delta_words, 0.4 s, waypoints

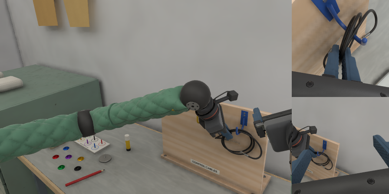R 265 195 412, 31 7 95, 88 -38 -26, 110. L 244 412 678, 57 79 22, -12 35 -93, 7. Camera 1508, -3 36 93, 100 7 0

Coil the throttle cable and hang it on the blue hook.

R right 1 down 1 tipaway 0 L up 1 tipaway 0 open 23
